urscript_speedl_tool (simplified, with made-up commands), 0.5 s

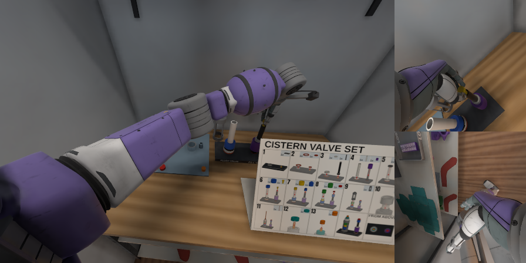R 121 660 -102, -75 12 65, 22 97 6, 96, tips 15 -12 123, 21 106 124, 4 106 125, -13 107 122. L 293 305 476, -1 100 0, -29 0 -96, 13, tips 14 -32 124, 23 -61 125, 6 -60 125, -11 -43 55. Base. Head 35 37. Camera 1336, 0 61 79, 100 0 0

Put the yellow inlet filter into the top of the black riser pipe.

right: speedl(in_tool([0.000, 0.000, 0.000, 0.00, 0.00, 0.00]), a=5)
right: rq_move(0)
right: set_thumb([0.000, 0.000, 0.000])
right: set_index([0.000, 0.000, 0.000])
right: set_middle([0.000, 0.000, 0.000])
right: set_ring([0.000, 0.000, 0.000])
left: speedl(in_tool([-0.001, 0.000, 0.041, 0.00, 0.00, 0.00]), a=5)
left: rq_move(253)
left: set_thumb([0.007, -0.046, -0.024])
left: set_index([-0.004, 0.025, -0.012])
left: set_middle([0.000, 0.022, -0.012])
left: set_ring([0.001, 0.000, 0.002])
set_base([0.000, 0.000, 0.000])
set_head([0.00, 0.00])
